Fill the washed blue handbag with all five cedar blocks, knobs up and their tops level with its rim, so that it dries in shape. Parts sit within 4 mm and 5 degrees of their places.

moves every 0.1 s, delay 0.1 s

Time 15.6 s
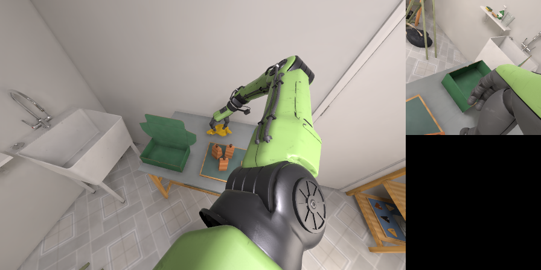C549 R526641388500600500401500484036t515521624i523573625m506573625r490540566e562546343 E451549

R500500500500500500500
R500502500
R500507500e500506500
R500513500e500512500
R500519500e500518500
R500524500e500522500
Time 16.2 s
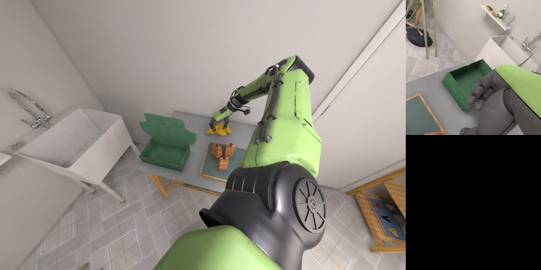C549 R526641388500600500401500484036t515521624i523573625m506573625r490540566e562547343 E451549

R499529500e500524500
R499530500e500524500
R499526501e500523500
R500524502e500523500
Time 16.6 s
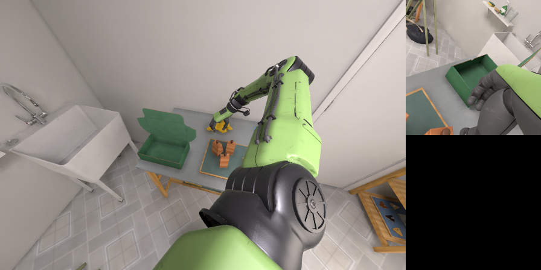C549 R526643387501600501401501484036t515521624i523573625m506573625r490540566e562547343 E451549

R499523502e500523500
R499524501e500523500
R499525501e500523500
R499525501e500523500
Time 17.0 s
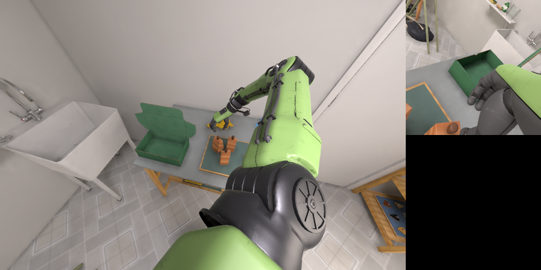C549 R526643388501600501401501484036t515521624i523573625m506573625r490540566e562547343 E451549

R500524501e500523500
R500523502e500523500
R500523502e500522500
R499519501e499522500
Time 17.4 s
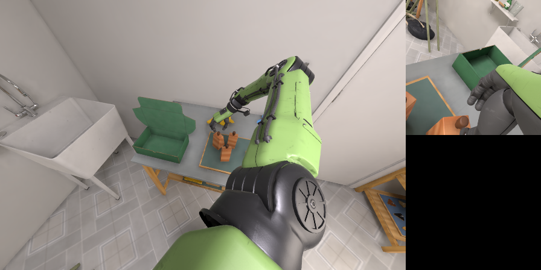C549 R526643388501600501401501484036t515521624i523573625m506573625r490540566e562547343 E451549

R499513501e499516500
hold
hold
hold
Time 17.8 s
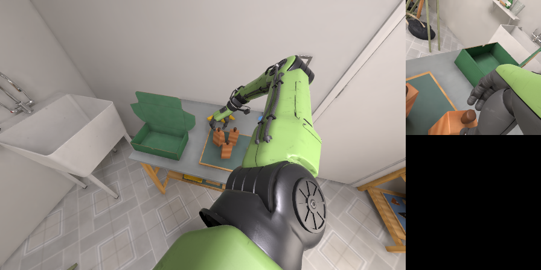C549 R526641388500600500401500484036t515521624i523573625m506573625r490540566e562545343 E451549

hold
hold
R500502499t500503500i500498500m500496500
Rt500505500i500496500m500495500
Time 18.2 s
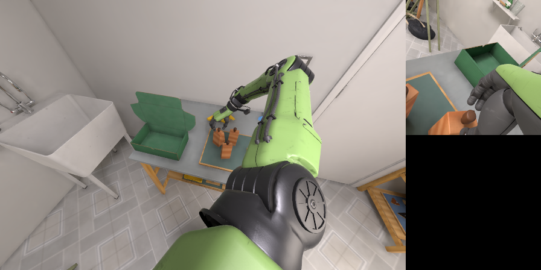C549 R526641388500600500401500484036t515522624i523573625m506573625r490540566e562546343 E451549

R500501499m500495500
Rt500504500i500496500m500495500
Rt500503500i500496500m500495500
Rt500503500i500496500m500495500
